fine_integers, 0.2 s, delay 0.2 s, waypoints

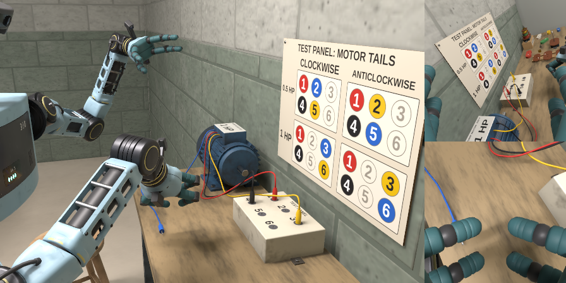R 477 -39 922, 29 64 -71, 96 -23 17, 20, tips 19 -18 109, 19 18 109, -19 18 109, -19 -18 109. L 419 312 1211, 61 -79 -7, -73 -53 -42, 112, tips 19 66 131, 19 -66 131, -19 -66 131, -19 66 131. Base. Camera 520 -834 1308, 4 95 -30, 100 -5 0
47656,-3878,92158,-20093,-16995,-9762,2023,1857,-1844,10918,1857,1798,10919,-1857,1780,10931,-1857,-1791,10911,41874,31214,121070,16340,-13038,18954,11170,1857,6611,13103,1857,-6616,13100,-1857,-6616,13100,-1857,6615,13100,0,0,0

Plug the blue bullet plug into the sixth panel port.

42943,-5019,89396,-20482,-19745,-6459,2002,1857,-1843,10924,1857,1848,10922,-1857,1820,10921,-1857,-1836,10905,41891,31293,121046,16343,-13051,18955,11170,1857,6612,13103,1857,-6616,13100,-1857,-6616,13100,-1857,6616,13100,54,42,-10
